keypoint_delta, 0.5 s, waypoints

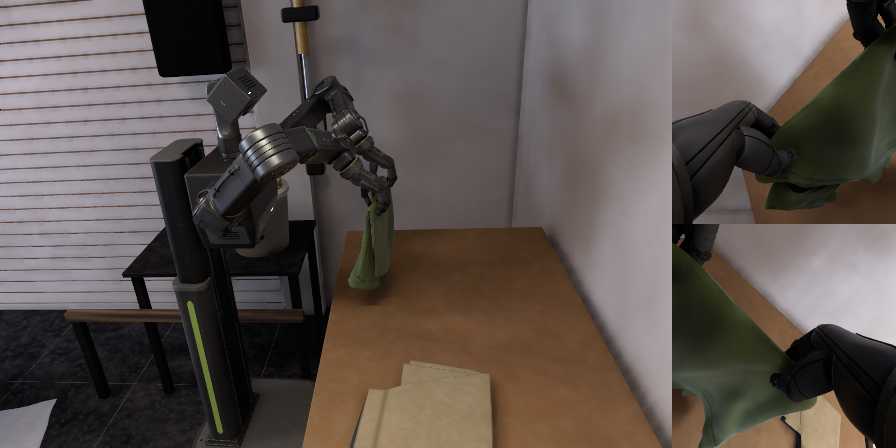R 58 558 1239, 0 100 -1, 99 0 -14, 5, tips 15 35 102, 17 53 105, 3 52 104, -11 50 103, -23 49 92. L 91 557 1390, 0 100 -1, -96 0 30, 1, tips 15 -37 102, 16 -52 106, 3 -50 105, -11 -45 102, -23 -45 92. Base. Camera 888, -3 43 90, 100 8 0

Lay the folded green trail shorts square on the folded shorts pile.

R499500497506499500496499501t501522488i500484494m500494497r501499500l500500500 L499499497505501500497501502t501481489i501518493m501508496r500501499l500500500 B500395499
